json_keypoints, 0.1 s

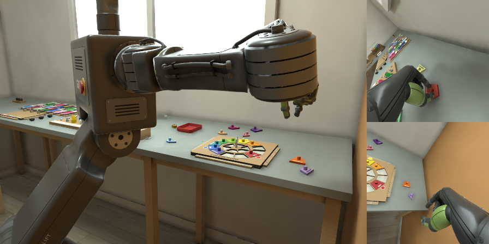R 426 -308 222, 1 0 -100, 100 0 1, 13, tips 15 27 124, 15 67 125, 7 44 74, -10 40 66, -22 39 60. L 376 736 24, 0 -1 -100, 25 -97 1, 2, tips 15 -33 124, 16 -58 126, 6 -44 74, -10 -40 66, -21 -39 60. Base. Camera -195 -800 372, 48 85 -23, 87 -49 0
{"right": {"points": [425.2, -307.7, 342.0, 409.7, -308.2, 221.8, 442.8, -308.0, 222.1], "thumb": [15.0, 27.1, 124.0], "index": [15.4, 66.7, 125.5], "middle": [6.7, 43.9, 74.2], "ring": [-9.8, 40.4, 65.7], "little": [-21.7, 38.5, 59.6]}, "left": {"points": [375.4, 736.4, 143.6, 378.5, 725.0, 23.7, 373.0, 746.5, 23.6], "thumb": [15.3, -33.4, 124.4], "index": [15.8, -57.7, 126.0], "middle": [5.8, -43.6, 73.7], "ring": [-9.9, -40.3, 66.1], "little": [-21.4, -38.9, 59.6]}, "base": [0.0, 0.0, 0.000]}

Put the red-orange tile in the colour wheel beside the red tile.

{"right": {"points": [425.3, -307.8, 342.0, 409.9, -308.1, 221.9, 442.7, -308.0, 222.1], "thumb": [15.2, 27.0, 124.1], "index": [15.2, 66.3, 125.1], "middle": [6.6, 44.0, 74.3], "ring": [-9.8, 40.4, 65.5], "little": [-21.3, 38.4, 59.1]}, "left": {"points": [376.5, 734.0, 145.4, 379.6, 723.8, 25.5, 374.8, 743.2, 25.4], "thumb": [16.1, -41.6, 121.5], "index": [17.3, -50.0, 122.4], "middle": [5.8, -43.5, 70.7], "ring": [-9.9, -40.3, 63.1], "little": [-20.4, -38.9, 56.6]}}
